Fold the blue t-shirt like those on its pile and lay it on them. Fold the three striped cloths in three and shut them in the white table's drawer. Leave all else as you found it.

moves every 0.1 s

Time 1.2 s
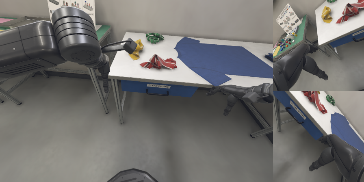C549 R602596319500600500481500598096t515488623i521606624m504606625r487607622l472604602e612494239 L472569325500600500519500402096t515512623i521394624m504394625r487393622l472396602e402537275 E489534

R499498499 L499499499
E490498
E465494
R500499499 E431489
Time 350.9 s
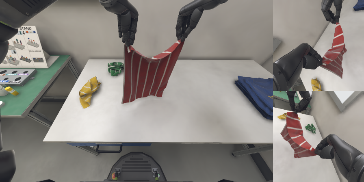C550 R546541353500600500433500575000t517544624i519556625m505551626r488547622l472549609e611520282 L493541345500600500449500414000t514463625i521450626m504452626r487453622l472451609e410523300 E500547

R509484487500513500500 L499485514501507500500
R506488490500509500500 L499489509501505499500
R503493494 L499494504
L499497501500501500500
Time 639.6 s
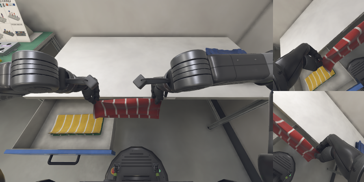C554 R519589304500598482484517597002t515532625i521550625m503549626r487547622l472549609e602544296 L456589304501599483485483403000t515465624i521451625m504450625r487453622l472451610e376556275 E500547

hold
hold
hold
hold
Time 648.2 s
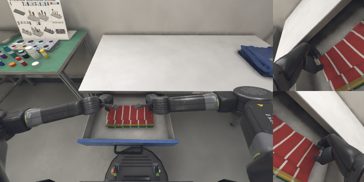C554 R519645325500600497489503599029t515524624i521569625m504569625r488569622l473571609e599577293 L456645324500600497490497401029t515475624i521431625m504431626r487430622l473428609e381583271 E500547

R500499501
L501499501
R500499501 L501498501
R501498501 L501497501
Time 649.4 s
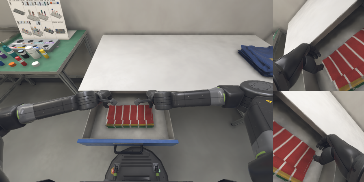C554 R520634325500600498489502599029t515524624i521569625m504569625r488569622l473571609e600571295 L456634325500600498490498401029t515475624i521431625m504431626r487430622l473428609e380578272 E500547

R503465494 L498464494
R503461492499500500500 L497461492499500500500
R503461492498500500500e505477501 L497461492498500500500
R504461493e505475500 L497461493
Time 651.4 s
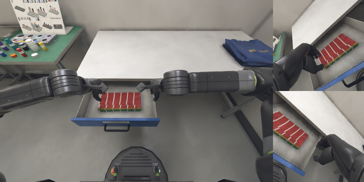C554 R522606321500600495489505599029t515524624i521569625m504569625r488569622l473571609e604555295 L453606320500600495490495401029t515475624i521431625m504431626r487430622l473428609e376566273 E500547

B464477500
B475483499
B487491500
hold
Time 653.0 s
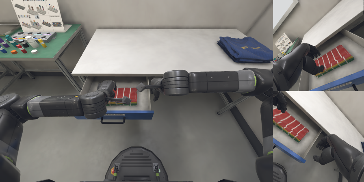C554 R522607321500600495489505599029t515524624i521569625m504569625r488569622l473571609e604555295 L470611326498595530503530405041t515481624i521425625m504425626r487424622l473423609e390578285 E500547

L525507501516494501500
L523507496515494501500
L518507488513496501500
L511506482510497501500
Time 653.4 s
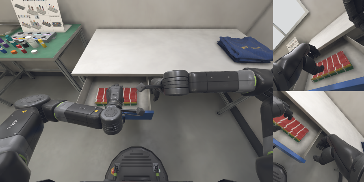C554 R522607321500600495489505599029t515524624i521569625m504569625r488569622l473571609e604555295 L478614324494587548509549413041t515481624i521425625m504425626r487424622l473423609e404587291 E500547

L510506478509499501500e518532490
L511508476510498501500e518557468
L512511470513497502500e522568452
L512514464515496502500e523559449
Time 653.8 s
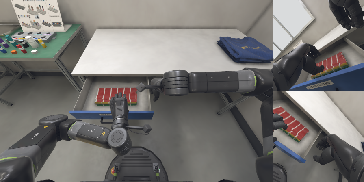C554 R522607321500600495489505599029t515524624i521569625m504569625r488569622l473571609e604555295 L483617313491578562511562423041t515481624i521425625m504425626r487424622l473422609e413607280 E500547

L509515463514496502500e517543453
L503517465512497502500e506530455
L494520467510499502500e492521453
L487522469508500502500e483514451
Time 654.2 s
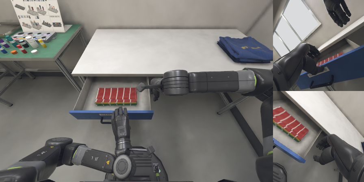C554 R522607321500600495489505599029t515524624i521569625m504569625r488569622l473571609e604555295 L483625299486567573512574434041t515481624i521425625m504425626r487424622l473422609e416622260 E500547

L485522470507500501500e480509452
L484522475506501501500e477503455
L480523486505505501500e469493463
L476524495504508501500e462485470
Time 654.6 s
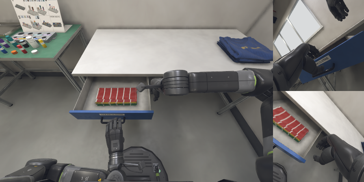C554 R522607321500600495489505599029t515524624i521569625m504569625r488569622l473571609e604555295 L475634291489560579508580440041t515481624i521425625m504425626r487424622l473422609e405623242 E500547

L475524499503509500500e463480482
L477522499502509500500
L482516500502507500500
L488511500501505500500
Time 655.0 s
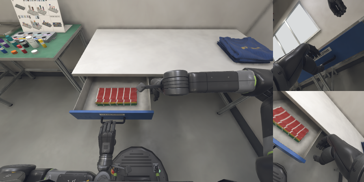C554 R522607321500600495489505599029t515524624i521569625m504569625r488569622l473571609e604555295 L467643291499557582501582443041t515481624i521425625m504425626r487424622l473422609e392615237 E500547

L495505500
hold
hold
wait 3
L500499501
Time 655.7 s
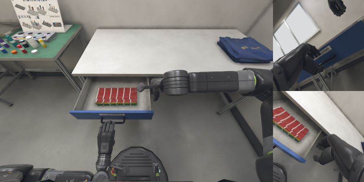C554 R522607321500600495489505599029t515524624i521569625m504569625r488569622l473571609e604555295 L466644291500558582500582442041t515481624i521425625m504425626r487424622l473422609e391614237 E500547

hold
hold
hold
L500501502
L500504505
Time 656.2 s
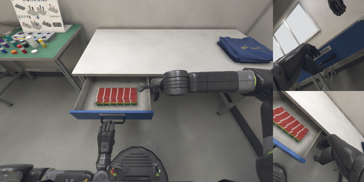C554 R522607321500600495489505599029t515524624i521569625m504569625r488569622l473571609e604555295 L466644292499558582500582442041t515481624i521425625m504425626r487424622l473422609e391614237 E500547

L500506509
L500506512
L500507513
L500507512
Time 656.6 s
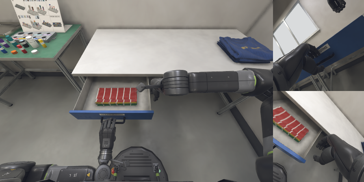C554 R522607321500600495489505599029t515524624i521569625m504569625r488569622l473571609e604555295 L466647296499558582500582442041t515481624i521425625m504425626r487424622l473422609e392614239 E500547

L500506509
L500504506
L500502503
hold
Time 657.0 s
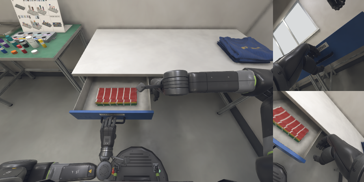C554 R522607321500600495489505599029t515524624i521569625m504569625r488569622l473571609e604555295 L466649299499558582500582442041t515481624i521425625m504425626r487424622l473422609e392615240 E500547

hold
Lt500497501i500503500m500503500r500503500l500504500
Lt500495501i500505500m500506500r500505500l500506500
Lt500495500i500505500r500505500l500506500
Lt500494500i500505500m500506500r500505500l500506500
Lt500494500i500505500m500506500r500505500l500505500
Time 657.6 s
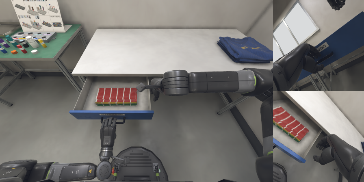C554 R522607321500600495489505599029t515524624i521569625m504569625r488569622l473571609e604555295 L466649299500558582500582442030t515476625i521431625m504432626r487430622l473430609e392615240 E500547

Lt500495500i500505500m500506500r500505500l500505500
Lt500495500i500505500m500506500r500505500l500504500
Lt500495500i500505500m500506500r500505500l500504500
Lt500495500i500506500m500506500r500505500l500504500
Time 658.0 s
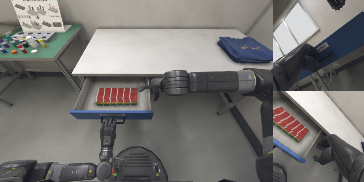C554 R522607321500600495489505599029t515524624i521569625m504569625r488569622l473571609e604555295 L466649299500558582500582442016t515469625i521437626m504440626r487437622l472436609e392615240 E500547

Lt500494500i500506500m500506500r500505500l500504500
Lt500499500i500506500m500506500r500505500l500504500
L500499500501500500500t500500499i500506500m500501499r500505500l500504500
Li500506500r500505500l500504500
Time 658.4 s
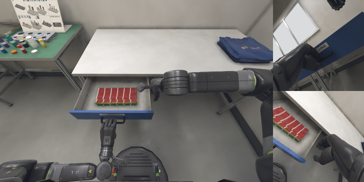C554 R522607321500600495489505599029t515524624i521569625m504569625r488569622l473571609e604555295 L466649299500557582500582443010t515469625i521444626m504444626r487443622l472441609e392615240 E500547

Lt501482495i499506497m501505498r500508500l500508500
Lt503469489i499512494m501509497
Lt505460481i498518490m501512495r501506497
Lr502509496
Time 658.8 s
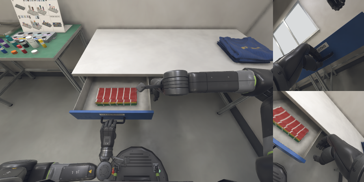C554 R522607321500600495489505599029t515524624i521569625m504569625r488569622l473571609e604555295 L466649299499557582500582443006t515466625i524446625m504445626r486446623l472449609e392615240 E500547

hold
Lm500510495r502507497
Lr502508496
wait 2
Li491518491r501507497
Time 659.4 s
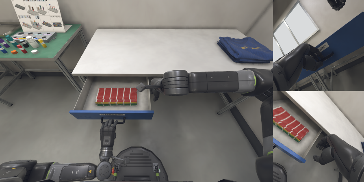C554 R522607321500600495489505599029t515524624i521569625m504569625r488569622l473571609e604555295 L466649299499557582501582443006t516467625i528447625m504446626r488447622l472449609e392615240 E500547

hold
hold
hold
L500500506t506462481i498518491r501508496
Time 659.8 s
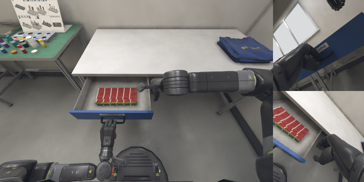C554 R522607321500600495489505599029t515524624i521569625m504569625r488569622l473571609e604555295 L466649299500557582500582443006t515466625i521446625m504445626r488446623l472449609e392615240 E500547

L500500512
L500500519
L500500524i502516493
L499500527e502499515
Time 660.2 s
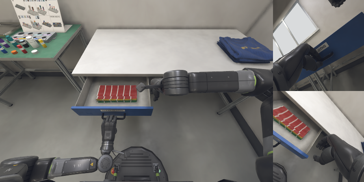C553 R522607321500600495489505599029t515524624i521569625m504569625r488569622l473571609e604555295 L466649307499557582500582443006t516466625i521446625m504445626r488446622l472449609e393614243 E500547

L500500527e502498515
L501500526i497517492e503499513
L501500525
L501500525
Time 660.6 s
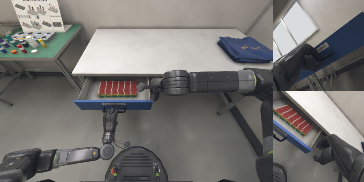C554 R522607321500600495489505599029t515524624i521569625m504569625r488569622l473571609e604555295 L466649318499557582500582443006t516466625i522446625m504445626r488446622l472449609e394614249 E500547

L500500525
L500500525
L500500525
L500500525
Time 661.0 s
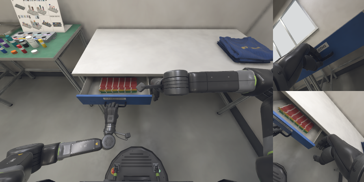C554 R522606321500600495489505599029t515524624i521569625m504569625r488569622l473571609e604555295 L466649328499557582500582443006t516466625i522446625m504445626r488446622l472449609e395613253 E500547

L500500525e505498514
L500500525501500500500
L500500526
L500499525
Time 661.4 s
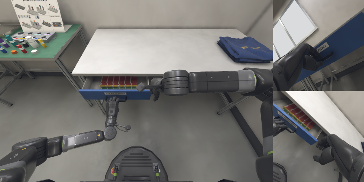C554 R522606321500600495489505599029t515524624i521569625m504569625r488569622l473571609e604555295 L466649339500556583499583444006t516466625i522446625m504445626r488447622l472449609e397613258 E500547

L500499525
L500499525
L500499525
L500499525e508497514
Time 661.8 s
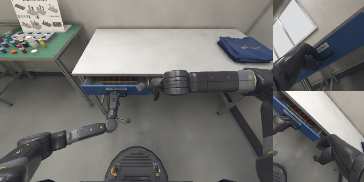C554 R522607321500600495489505599029t515524624i521569625m504569625r488569622l473571609e604555295 L466649348499556583499583444006t516466625i522446625m504445626r488447622l472449609e400612262 E500547

L499499524r501508496e508497514
L499499524e508498513
L499499524e509499512
L499499525e510499512
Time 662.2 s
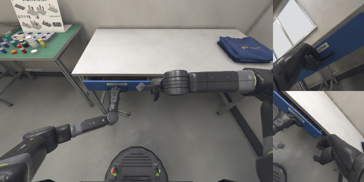C554 R522607321500600495489505599029t515524624i521569625m504569625r488569622l473571609e604555295 L466649360500556583499583444006t516466625i522446625m504445626r488447622l472449609e403611268 E500547

L499499524501499499500e510499512
L499499519
L499499514
L499499510
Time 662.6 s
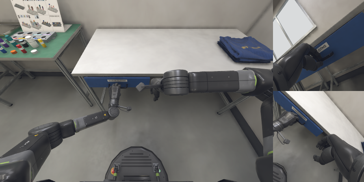C554 R522606321500600495489505599029t515524624i521569625m504569625r488569622l473571609e604555295 L466649367500556583500583444006t516466625i522446625m504445626r488447622l472449609e406610272 E500547

L499499508
L499499507
L499499507
L499499507t504463482i498516493r501508496
